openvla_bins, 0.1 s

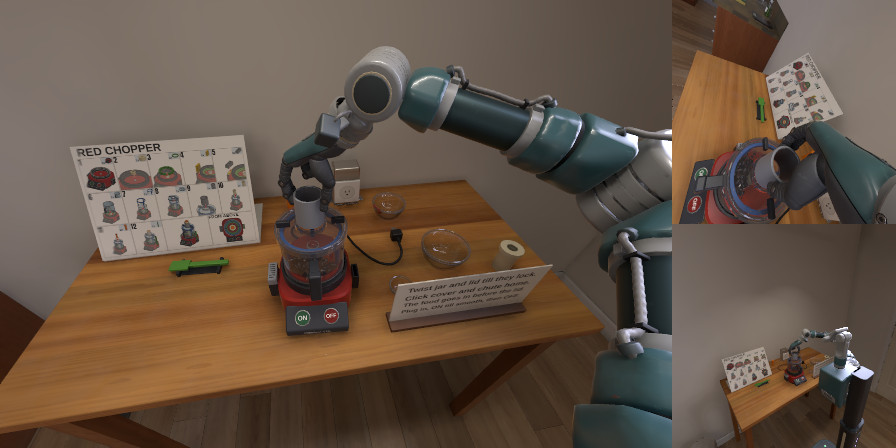R -49 -43 471, 0 76 65, -90 -29 34, 45, tips 17 17 124, 24 77 125, 6 77 125, -10 43 56, -22 42 51. Base. Camera 557, 0 -74 -67

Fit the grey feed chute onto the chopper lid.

128 129 129 128 128 128 79 128 128 128 128 128 128 128 128 128 128 128 128 128 128 128 128 128 128
